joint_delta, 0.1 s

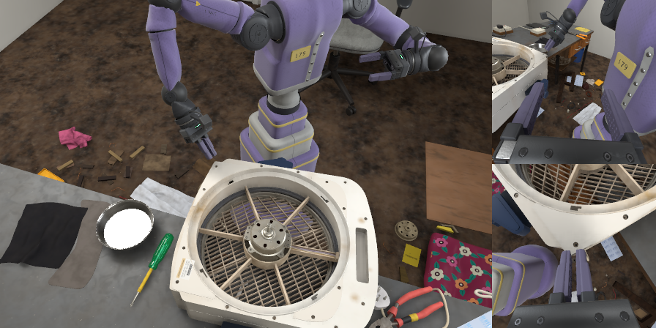R joints 23 129 -77 122 -141 -21 43, 233 -374 880, 60 22 -77, 34 -94 0, 5. L joints 32 52 -18 116 142 -77 117, 266 78 1022, -32 -94 -7, -95 32 2, 68. Torso joints 302. Camera 843 -578 1636, -55 28 -78, 45 89 0

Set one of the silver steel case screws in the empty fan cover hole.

R498501500499499496501495
